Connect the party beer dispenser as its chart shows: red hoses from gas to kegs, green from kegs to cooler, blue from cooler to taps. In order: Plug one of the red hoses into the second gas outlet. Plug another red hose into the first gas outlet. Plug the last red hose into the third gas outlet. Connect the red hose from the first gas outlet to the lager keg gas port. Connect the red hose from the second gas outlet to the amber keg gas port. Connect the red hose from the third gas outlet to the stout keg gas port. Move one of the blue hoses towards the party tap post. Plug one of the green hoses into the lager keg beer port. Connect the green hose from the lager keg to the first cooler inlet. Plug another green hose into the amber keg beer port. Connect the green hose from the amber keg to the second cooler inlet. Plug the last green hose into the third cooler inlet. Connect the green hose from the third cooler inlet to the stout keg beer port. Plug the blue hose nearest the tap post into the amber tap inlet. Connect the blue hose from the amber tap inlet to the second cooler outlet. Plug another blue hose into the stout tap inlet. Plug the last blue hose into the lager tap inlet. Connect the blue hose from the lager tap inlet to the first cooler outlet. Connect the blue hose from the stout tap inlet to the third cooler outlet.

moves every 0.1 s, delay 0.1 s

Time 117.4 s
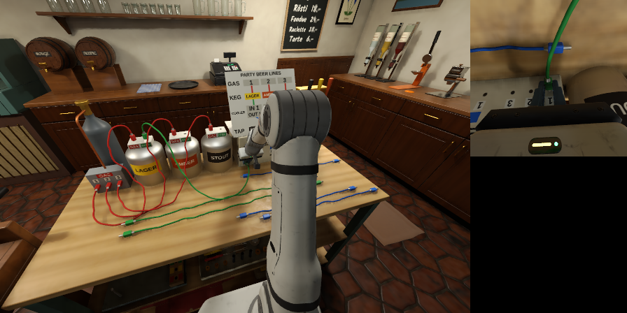C536 R516637420487588545404500472015e527531318

R498499507
R498499507
R498499507
R497499509
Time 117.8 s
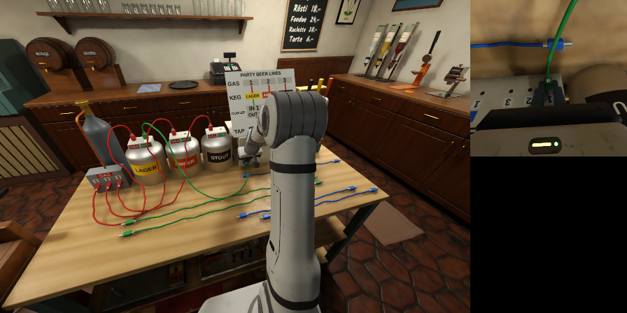C536 R515637422487589545404500472015e526532320

R497499510
R497499510
R497499511
R500500501500500500500
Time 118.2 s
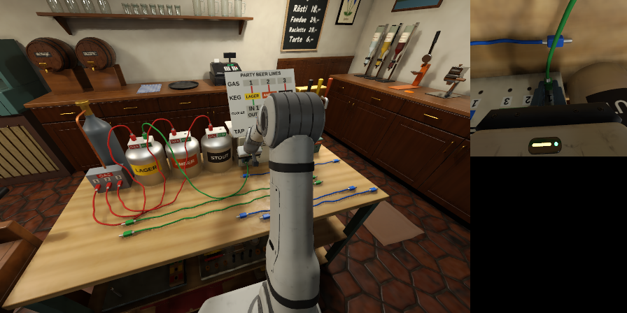C536 R515637424487589544404500472015e526533322

R500500501501500501500
hold
R500500501501500500500
hold
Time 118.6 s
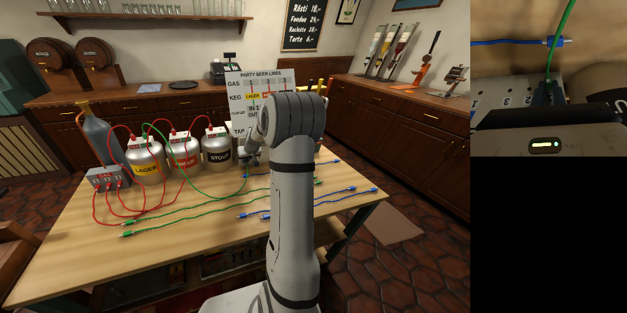C536 R515637423487589544404499472015e526532320

hold
R500498501501500500500
hold
hold
R500500500500500500500
hold
hold
hold
R500500500500500500514
R500500500500500500512
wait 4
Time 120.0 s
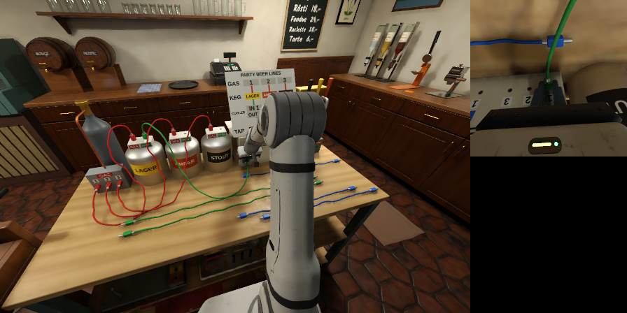C536 R515637423487588545404500472016e526532320

hold
hold
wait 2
R500496498
R500490495501500500500
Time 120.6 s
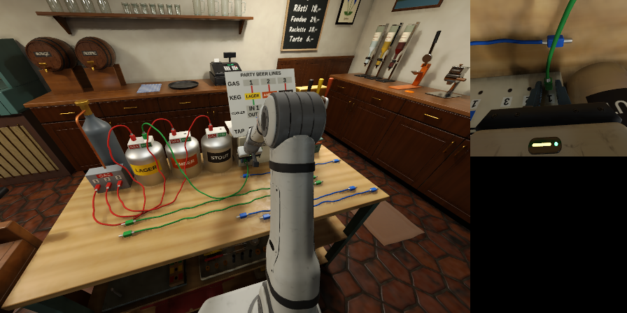C536 R515637423487588545404500472027e526532320

R499481486
R495476475
R482481460
R470491449
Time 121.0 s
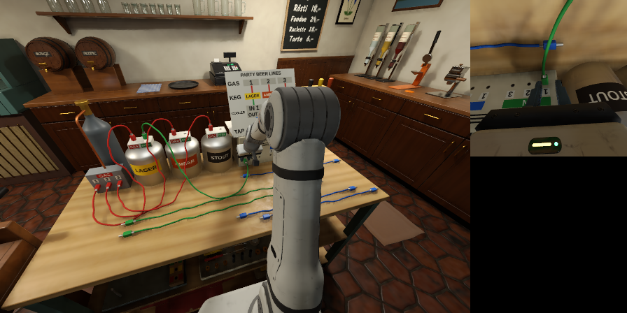C536 R512629413487588546404500472027e526526308

R463497444
R461499444499499500500
R460500444499493501500
R459501444500487501500
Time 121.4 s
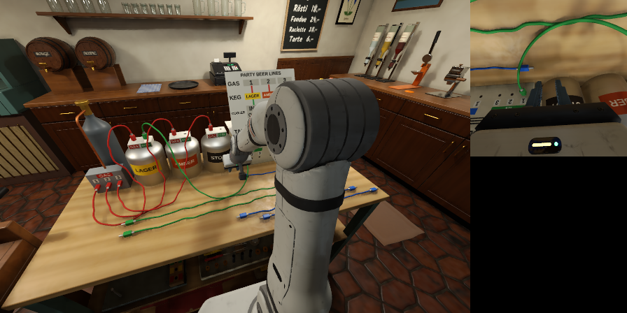C536 R496628389485588545405500469027e524521290

R457501444500479501500
R454500445500473501500
R450500448499469501500
R446500452500469501500
